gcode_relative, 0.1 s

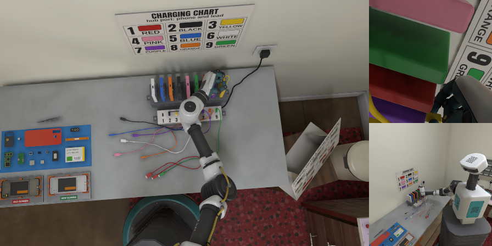R 344 -756 995, -49 -79 -38, 82 -56 11, 0, tips 14 39 103, 19 58 109, 7 45 63, -10 43 56, -22 42 51. Base. Camera 197 -388 2091, 13 -11 -99, -70 -71 -1

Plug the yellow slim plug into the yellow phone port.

G91 G1 X0.4 Y0.1 Z0.1 A0.0 B0.0 C0.8 S0.0
